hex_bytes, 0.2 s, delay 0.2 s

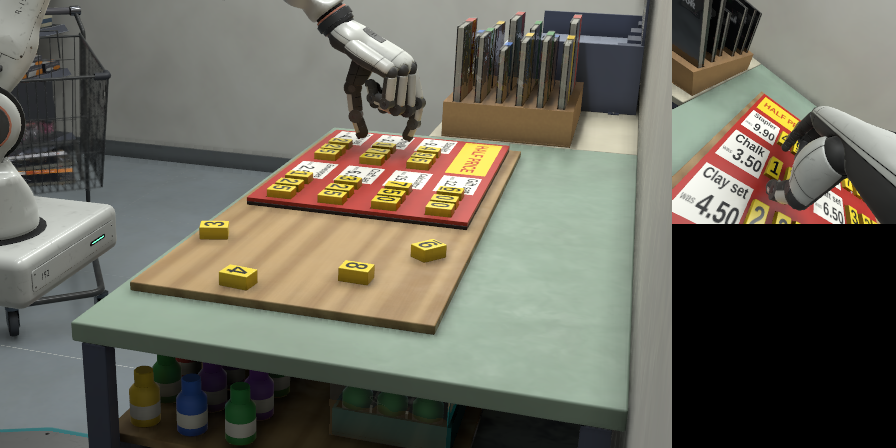R 94 395 1665, 4 100 0, 96 -3 -29, 38, tips 22 25 177, 22 108 178, 9 62 103, -14 58 89, -31 56 80. Base. Camera 1319, 1 33 95, 100 -2 0

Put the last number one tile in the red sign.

7577096748008008009D18008008008008008008008008008047F28137F97FF81C800800800
